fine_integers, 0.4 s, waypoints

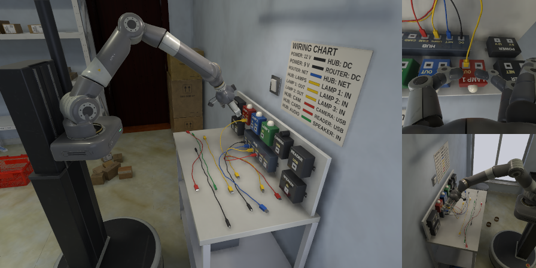R 748 271 226, 52 18 -83, -22 97 7, 23, tips 0 -24 158, 30 121 160, 0 22 161, -30 122 159. Camera 507 -860 671, 4 89 -45, 100 -4 -1
74847,27136,22598,-2577,25513,1699,2257,0,-2416,15798,3034,12121,16011,0,2171,16053,-3034,12214,15934

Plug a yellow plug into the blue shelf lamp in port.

74744,27083,22837,-2696,25745,1764,2282,0,-2406,15794,3034,12563,15592,0,2182,16045,-3034,12558,15605
